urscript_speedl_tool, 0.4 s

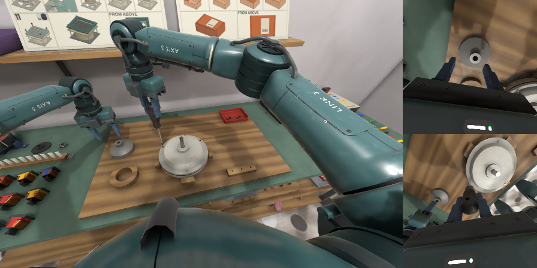R -164 265 377, 0 100 0, 89 0 -45, 31. L -388 398 399, 0 100 1, 95 0 30, 64. Base. Camera 518, 0 70 71, 100 0 0

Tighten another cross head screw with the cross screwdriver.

speedl(in_tool([0.003, -0.004, 0.000, 0.00, -0.01, -2.15]), a=5) # right
rq_move(205) # right
speedl(in_tool([0.000, 0.000, 0.000, 0.00, 0.00, 0.00]), a=5) # left
rq_move(107) # left
set_base([0.000, 0.000, 0.000])
